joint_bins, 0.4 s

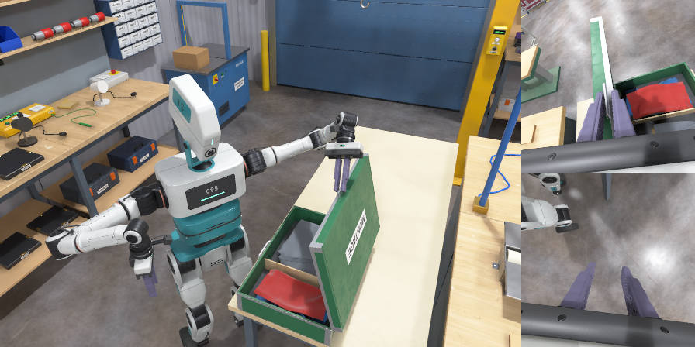R joints 91 76 -69 127 -76 107 -17, 331 -320 267, 0 0 -100, 94 -34 0, 45. L joints 128 83 -86 96 -59 84 -41, 458 364 489, 55 -53 -64, -81 -52 -27, 13. Torso joints 396. Base. Camera 1282 -394 1319, -72 39 -57, 50 87 -4

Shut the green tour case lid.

128 128 128 128 128 128 128 90 129 134 130 140 125 126 132 27 128 128 128 128
